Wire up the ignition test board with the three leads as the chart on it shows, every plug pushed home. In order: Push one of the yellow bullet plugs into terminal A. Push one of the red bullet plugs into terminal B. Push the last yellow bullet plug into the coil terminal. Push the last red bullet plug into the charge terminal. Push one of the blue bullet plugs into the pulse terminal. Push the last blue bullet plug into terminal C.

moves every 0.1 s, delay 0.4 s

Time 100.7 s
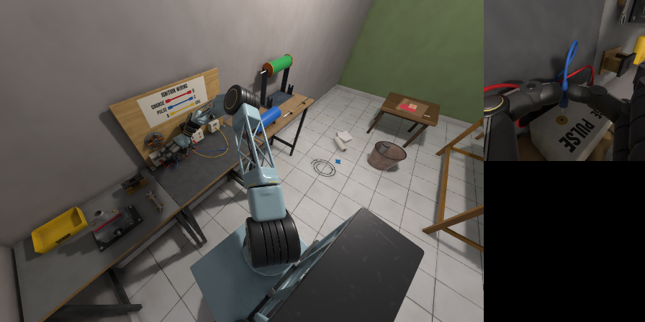C549 R390695421451568446455427448004t500486658i530602674m500513660r470593677e499583397

R495500505
R495500504
R495500504
R496500504t500510494i500501499m500483490r500501499
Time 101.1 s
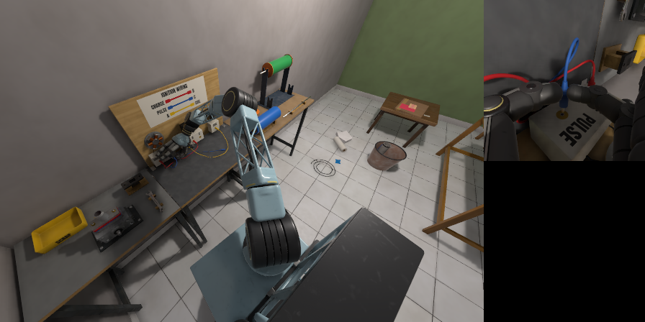C549 R388694423452568445455427448004t500486658i530606671m500513660r470594677e496585397

Rt500512493m500480488
Rt500514491m500477485
Rt500516490m500475483
Rt500518488m500471479
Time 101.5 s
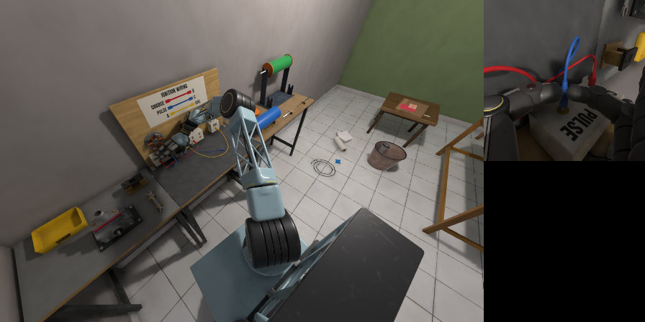C549 R386695425452568445455427448004t500486658i530606671m500513660r470594677e494587398

R498499502500500500500t500519487m500470478
R496499504
R494499505501500501500
R493499507501501501500
R492499508501501501500
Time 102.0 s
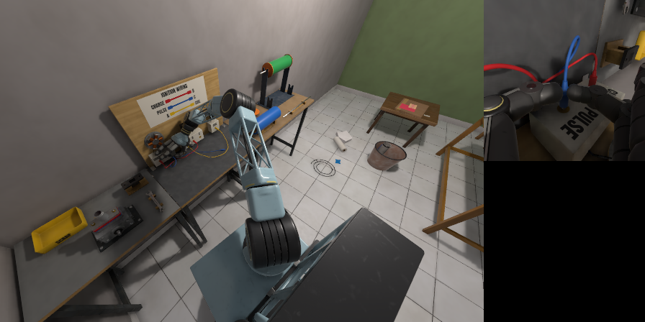C549 R386695425451568446455427448004t500486658i530603674m500513660r470595676e494587398

R491499509500500501500
R493498508500499501500
R493499508
hold
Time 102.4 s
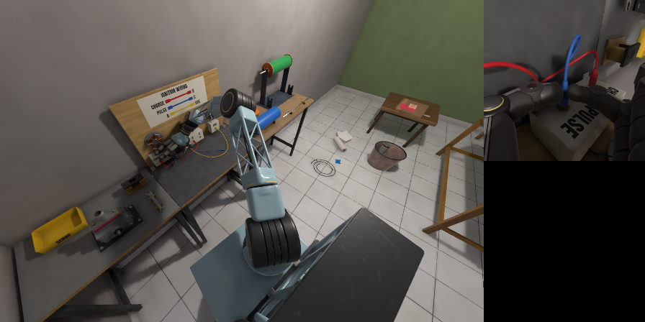C549 R385695426449569448455427449004t500486658i530603674m500513661r470595676e494587398

hold
R494499506t500514491i500504498m500477485
R495499505t500504498i500501499m500493497
R497500503t500499500i500499500m500500501
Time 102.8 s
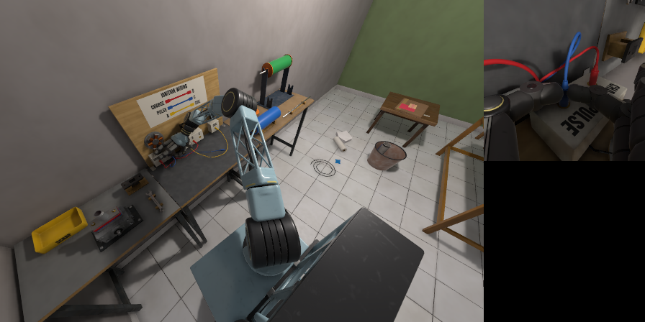C549 R384695427447569450454427449004t500486658i530603674m500513661r470595676e495587398

R498500502i500499501m500501500
R499501500t500499500
Rt500499500m500501500
Rt500496500i500502499m500503500r500504498
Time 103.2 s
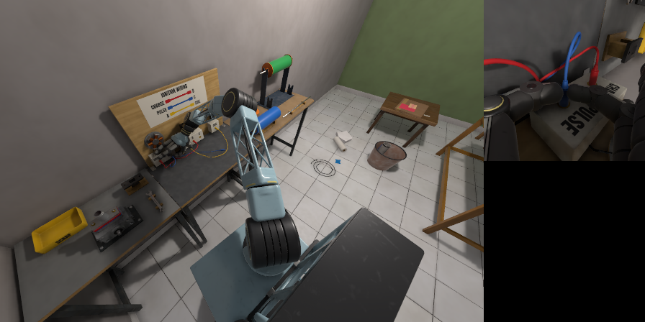C549 R384695426447569450454427449004t500486658i530604673m500513661r470595676e496586398

R499501499t500491500i500509494m500507499r500513493
Rt500489500i500510493m500510499r500520489
Rt500493500i500515489m500507499r500520488
R499501500i500512491m500503500r500517489
Ri500509493r500511492
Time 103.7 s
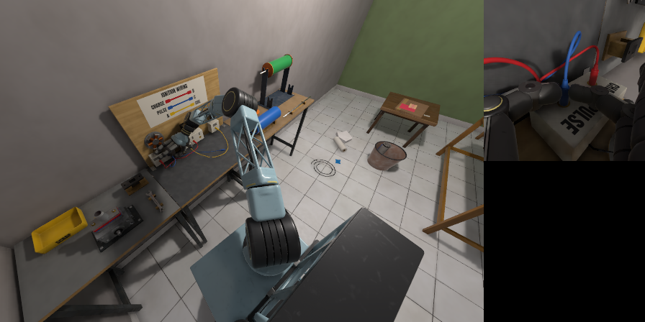C549 R384695426447569450454427448008t500484658i530604673m500515661r470595676e496586398

R500500500i500505496m500499500
R505495504i500505495r500503497
R511488507499499500500i500505495
R519483506501505498500
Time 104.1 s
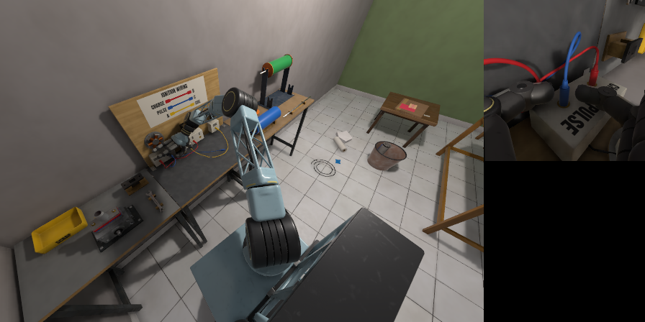C549 R384695426447569450455427448025t500475658i530616665m500524660r470618663e496586398

R525481501503513497500
R530482496505520495500e540450483
R532485494506524494500e546451480
R531487495506526493500e536451475
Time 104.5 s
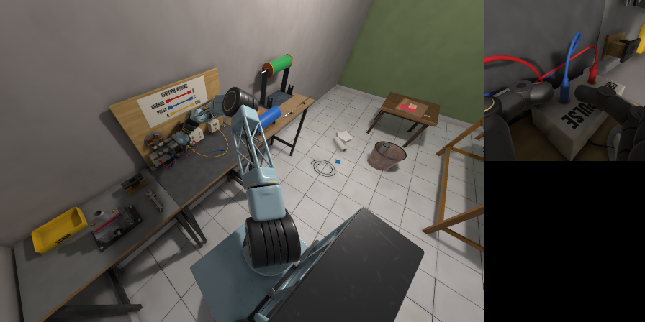C549 R386693427447569450455427448025t500475658i530621661m500523660r470623658e498585397

R530489498506527492500
R529491501506527491500
R528493505505527491500
R528495508503527490500
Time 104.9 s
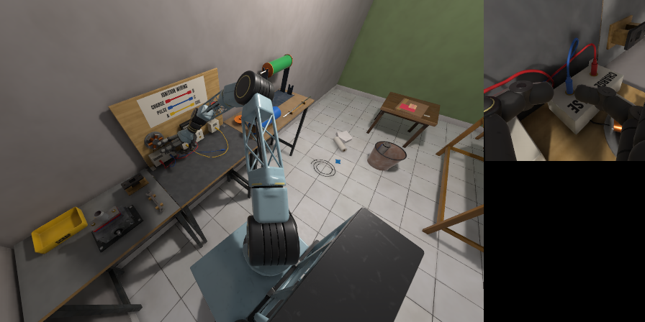C549 R397686427441575469438434458025t500475658i530620661m500523660r470624657e512567391

R527497509503527490500
R524497510502526490500e461468463
R523497510501524490500e460476467
R522497510500522490500e459482470
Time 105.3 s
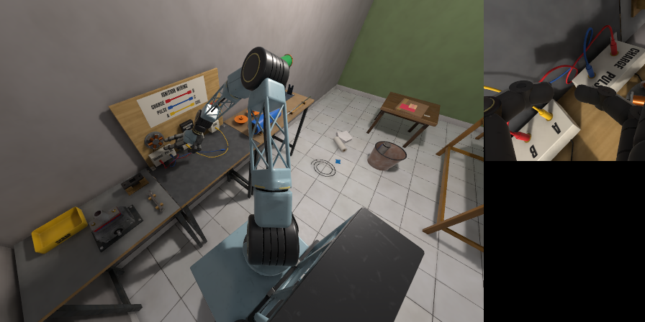C549 R410682429444583498419445482025t500475658i530620661m500523660r470624657e516546378

R520498510500521491500e458486472
R520498509499521491500e457491474
R521498510498522490500e458495476
R522498511498524490500e460499480
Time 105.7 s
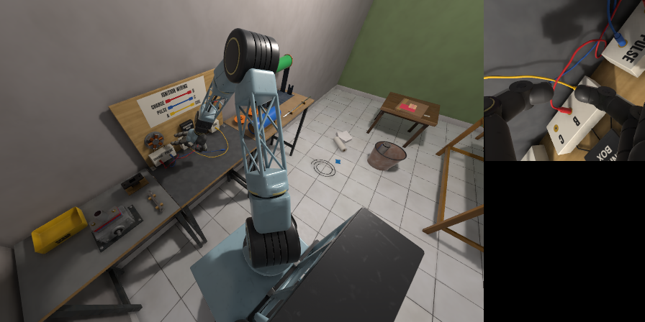C549 R421681433459589518411456513025t500475658i530620661m500523660r470624657e503534364

R524498513497526489500e462503484
R526498514496527489500
R527500514494527489500
R528502514494527490500
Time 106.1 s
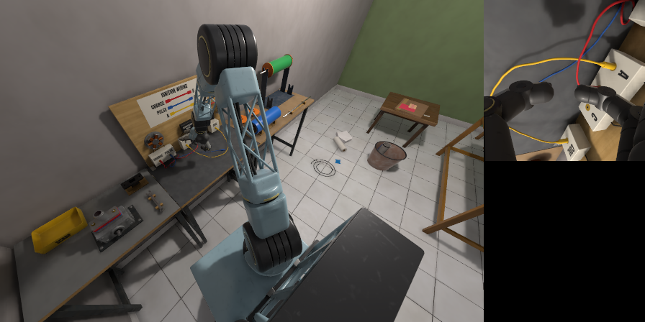C549 R431680437476593527415467541025t500475658i530620661m500523660r470624657e488529354

R530506515493527491500
R531511515492527492500
R531518516491525493500
R530525516492523494500
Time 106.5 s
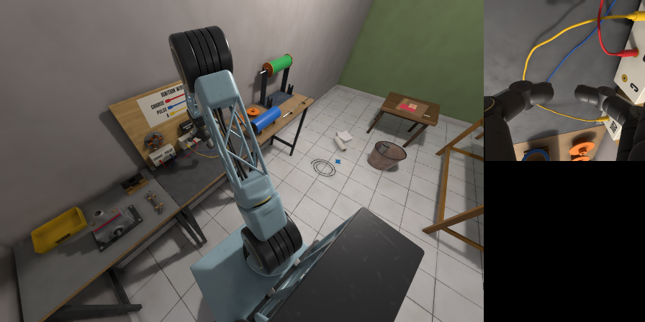C549 R442679443499597526434480572025t500475658i530620661m500523660r470624657e475531349

R526527513494518495500
R519525508496511497500
R510516504498505499500
hold
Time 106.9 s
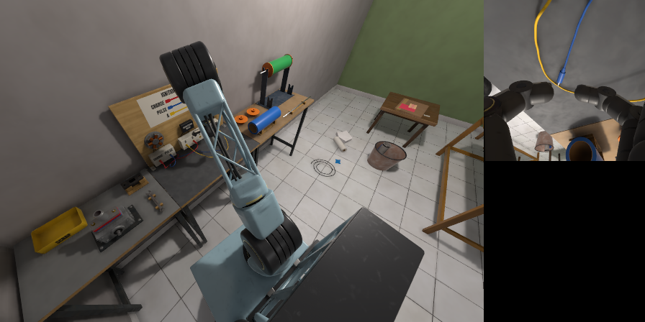C549 R455684449517598511465495593025t500475658i530620661m500523660r470624657e467541356

hold
R500499500
hold
hold
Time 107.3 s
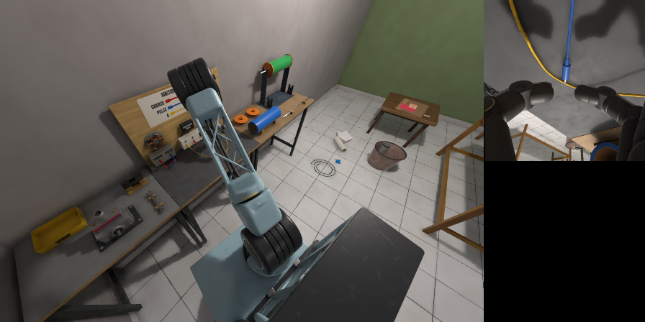C549 R463693452523597501483503598025t500475658i530620661m500523660r470624657e465551365

R498510500
R497521501
R497528501500499500500
R499526501
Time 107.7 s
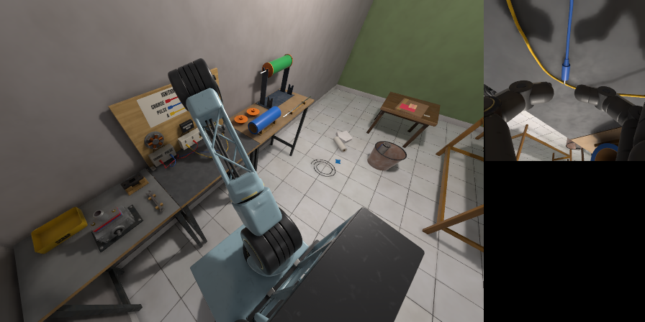C549 R463694453523597501483503598025t500475658i530620661m500523660r470624657e465552365

R500520500
R500515499i500502498
R500510499i500503498
Ri500503497
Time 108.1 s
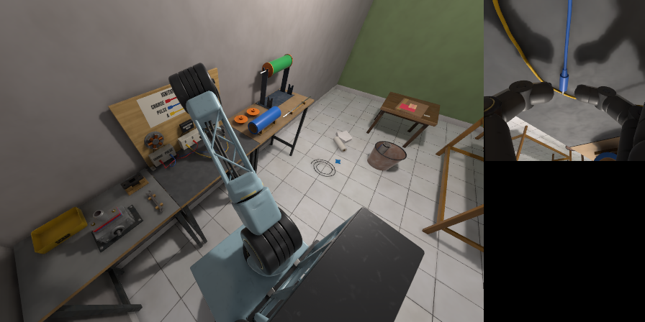C549 R463701453523597501482503598025t500475658i530620661m500523660r470624657e463556367

Ri500503497
Ri500503497
Rt500501501i500501498m500499501
Rt500504501i500501499m500496501
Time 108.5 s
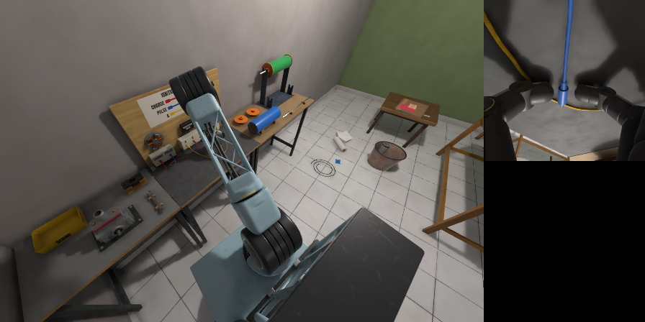C549 R462706454521598505482499598025t500475658i530623659m500523660r470625657e462558369

hold
R500506499t500504500m500495500
Rt500503500m500495500
Rt500503500m500495500
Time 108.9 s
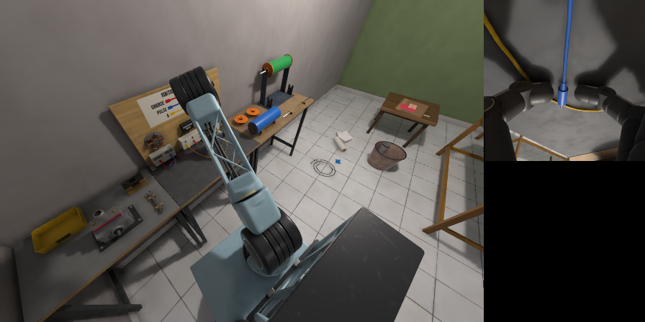C549 R462706454521598504482500598024t500475657i530625657m500523660r470625657e462558369

Rm500496501
Rt500503501m500496501
Rt500503501m500496501
Rt500504501m500496501
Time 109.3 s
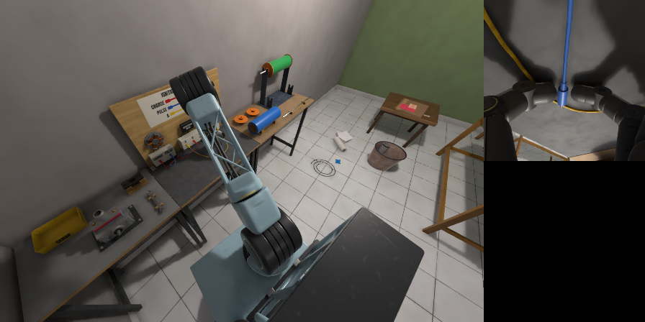C549 R462706453521598504482500598015t500479657i530625657m500517659r470625657e462558369

Rt500503499i500499501m500494497r500499501
Rt500510495i500496504m500483490r500493506
Rt500517490i500492507m500473481
Rt500518489i500490509m500471479r500493506
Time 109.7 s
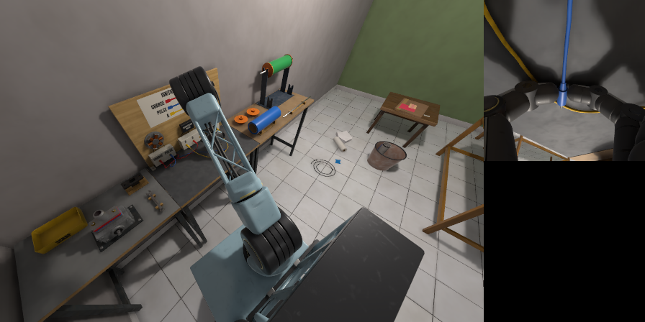C549 R462706453521598504482500598009t500481657i530625657m500513660r470625657e462558369

Rm500472480r500492506
R500501499t500518489m500472480r500492506
R499498499i500489509r500492506
R494497497t500519489i500489509m500471479r500492505
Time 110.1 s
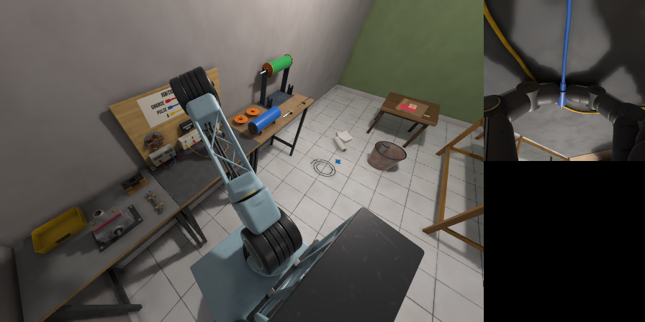C549 R462706453521598504482500598005t500483657i530625656m500511659r470621660e462558369

R489498496i500488509r500492505
R483499495i500489508r500492505
R481499496r500492505
R481495496m500470478r500492505
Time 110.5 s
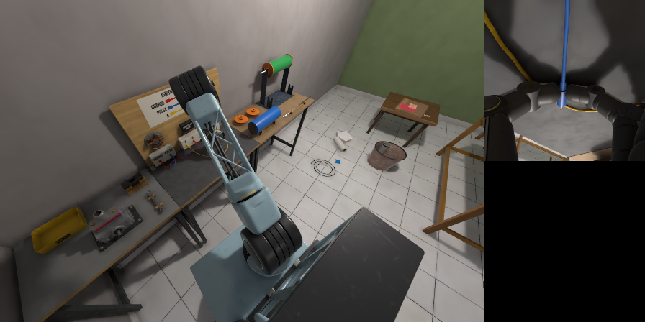C549 R462705454521598504482499598004t500484657i530621660m500511659r470614665e462557368

R484489496r500492505
R489485497r500493504
R494483498
R497489499t500516490i500502498m500474482r500497501
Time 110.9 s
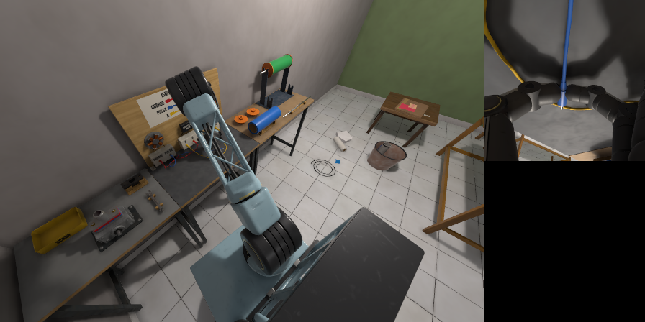C549 R456703453522598504483500599004t500484657i530612667m500511660r470606670e460557367

R499495500t500513493i500501500m500478487r500496502
Rt500509495m500483491r500495502
Ri500503498m500484492
Rt500509495m500484491r500499500
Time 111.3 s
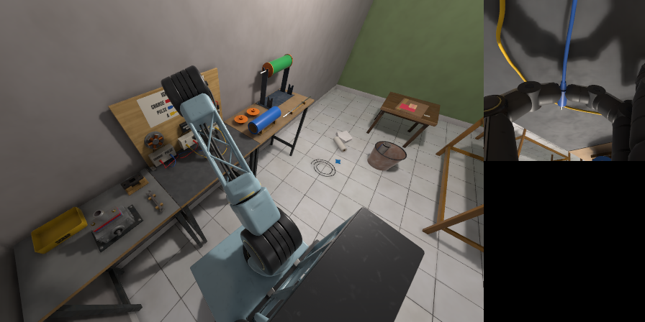C549 R452698451523597502482502598004t500484657i530604673m500511660r470598675e459556364

R500499500500499500500
R499493501501494500500
R498486501501488501500
R496478502503480502500
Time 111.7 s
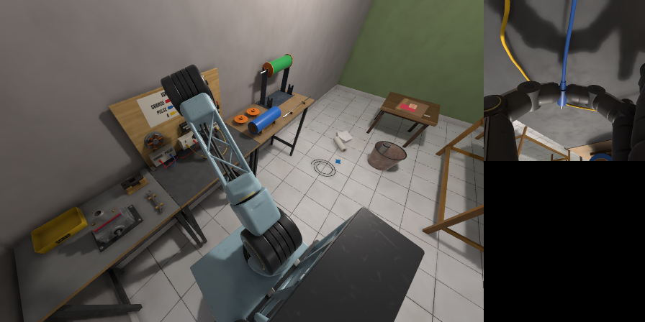C549 R451697451523597502482503598004t500484658i530604673m500511660r470593677e459555364

R495475503504474502500t500511494m500481489
R495477503505471503500t500513492m500479486r500501499
R495482503506471504500t500515491m500476484
R495487504506471506500t500517489m500473481
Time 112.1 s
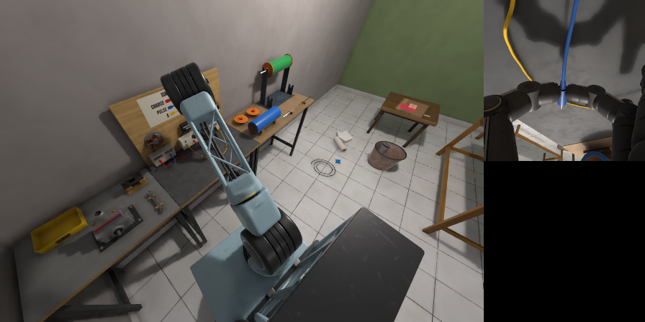C549 R451694452522597504474502596004t500483658i530605672m500511660r470594677e460553363

R495490505506471507500t500519488m500471479
R495494505505472508500t500519487m500470477
R496498504504474509500e541491511
R496500504504477509500e539495513
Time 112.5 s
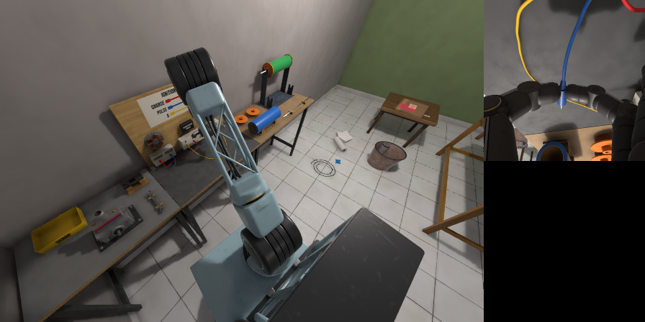C549 R449686453515598516443495582004t500483658i530605672m500511660r470594677e468542358

R496501504503478509500e540500516
R496502505502478509500e544504519
R497503505501478510500e547509522
R497503504500479510500e547512523
